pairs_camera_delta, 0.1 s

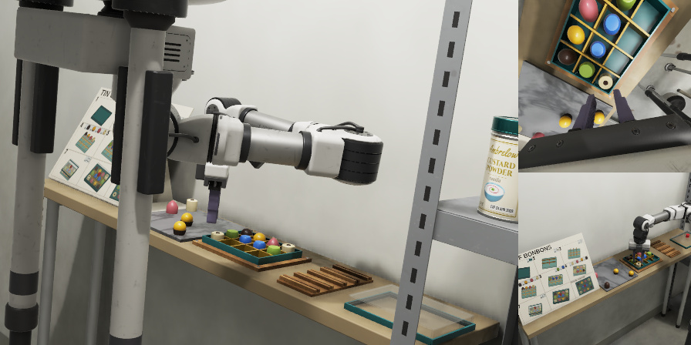R -101 93 1578, -12 98 17, -1 17 -98, 32. Camera 440, 12 -98 -17

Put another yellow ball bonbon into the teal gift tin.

position x=-41 y=-16 z=+16 rotation rx=+0.0 ry=+0.0 rz=-0.1 grip=+5
